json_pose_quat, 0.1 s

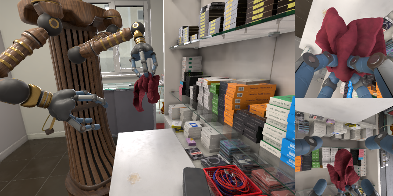R 588 -325 1057, 20 86 -47, -61 49 62, 109, tips 0 -65 179, 64 0 178, 0 64 178, -64 0 179. L 652 -49 1192, 41 -28 -87, -47 75 -47, 15, tips 0 17 179, 21 -2 179, 0 -18 181, -18 3 179. Camera 1159 -672 1273, -61 75 -24, 78 62 -4
{"right": {"position": [0.588, -0.325, 1.057], "rotation": [0.248, -0.236, 0.826, 0.448], "gripper": 0.109, "thumb": [0.000, -0.065, 0.179], "index": [0.064, 0.000, 0.178], "middle": [0.000, 0.064, 0.178], "ring": [-0.064, 0.000, 0.179]}, "left": {"position": [0.652, -0.049, 1.192], "rotation": [0.160, -0.289, 0.922, -0.203], "gripper": 0.015, "thumb": [0.000, 0.017, 0.179], "index": [0.021, -0.002, 0.179], "middle": [0.000, -0.018, 0.181], "ring": [-0.018, 0.003, 0.179]}}

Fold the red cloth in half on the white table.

{"right": {"gripper": 0.110, "middle": [0.000, 0.065, 0.178]}, "left": {"rotation": [0.160, -0.289, 0.922, -0.204], "gripper": 0.000, "thumb": [0.000, 0.013, 0.177], "index": [0.012, 0.000, 0.175], "middle": [0.000, -0.008, 0.175], "ring": [-0.011, 0.000, 0.176]}}
